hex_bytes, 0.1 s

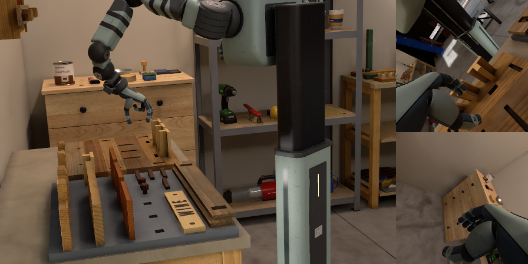R 120 266 2472, -1 100 0, -85 -1 53, 50, tips 13 8 105, 18 71 106, 3 71 105, -10 72 102. L -219 399 1911, 1 100 3, -98 2 -21, 48, tips 13 -9 104, 20 -70 105, 6 -70 105, -8 -34 55. Base. Camera 540, -1 23 97, 100 5 0

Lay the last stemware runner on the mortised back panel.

80080080080080080060B8008008008008008008008008008008008008ED8987F880080080065F800800800800800800800800800800800800800800800
